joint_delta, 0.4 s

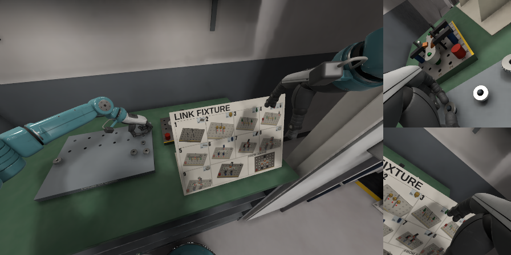R joints 96 51 -49 134 78 -112 72, 405 -208 297, 0 0 -100, 100 0 0, 96, tips 15 -12 123, 21 106 124, 4 106 125. L joints 76 47 -76 73 100 -54 -42, 584 256 27, 0 0 -100, -53 85 0, 8, tips 17 -30 107, 18 -62 108, 6 -43 74. Torso joints 297. Base. Camera 154 2 497, 72 2 -69, 3 -100 0

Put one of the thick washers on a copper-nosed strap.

L512506504511498487512496t500499498i500504498m500500496 B500500500
